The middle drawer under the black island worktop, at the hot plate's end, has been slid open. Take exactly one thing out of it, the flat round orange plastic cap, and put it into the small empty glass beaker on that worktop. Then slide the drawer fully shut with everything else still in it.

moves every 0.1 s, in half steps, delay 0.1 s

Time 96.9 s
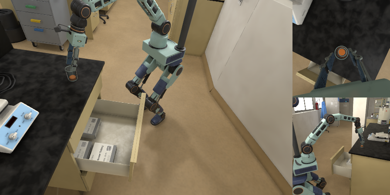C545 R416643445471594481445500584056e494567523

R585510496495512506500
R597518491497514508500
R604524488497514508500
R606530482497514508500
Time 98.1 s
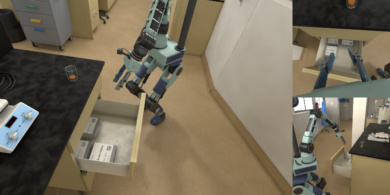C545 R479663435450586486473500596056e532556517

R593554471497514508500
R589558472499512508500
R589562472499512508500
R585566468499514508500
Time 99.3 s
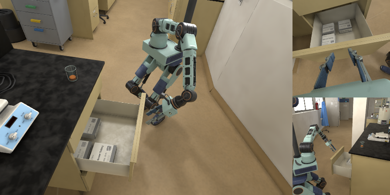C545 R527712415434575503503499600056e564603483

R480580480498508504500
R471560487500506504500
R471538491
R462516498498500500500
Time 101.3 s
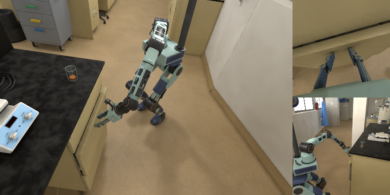C545 R447729418431572507510500600056e524625476

R474500504
R490500499
hold
hold
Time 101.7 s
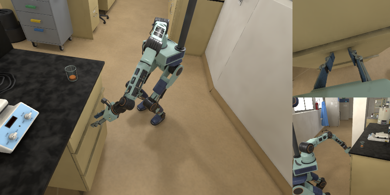C545 R443729418431572507510500600056e521626477

R516488498500500500540
R543474494500500500540
R577462489500500500540
R589458490500500502540
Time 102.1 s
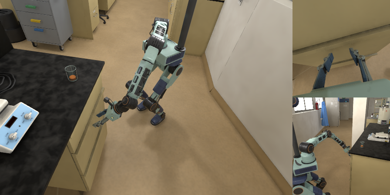C545 R449725418431572507510500600072e524623477

R581460492500500500540
R563470494500500500540
R535484495500502500532
R512496499
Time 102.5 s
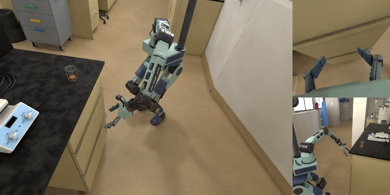C545 R465718416431572506509501600127e535613477

hold
hold
hold
hold
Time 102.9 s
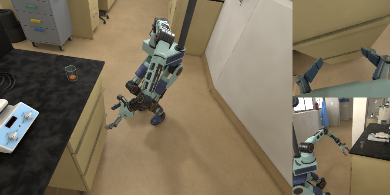C545 R465718416431572507510500599138e536613477

hold
hold
hold
hold
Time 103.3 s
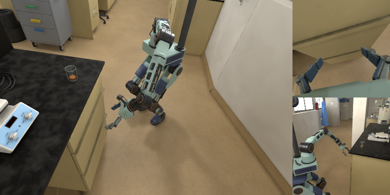C545 R465718416431572507510500599138e536613477

hold
hold
hold
hold
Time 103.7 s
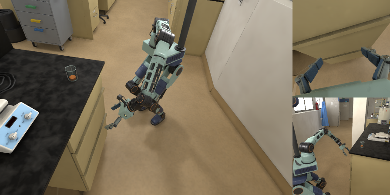C545 R465718416431572507510500599138e536613477

done
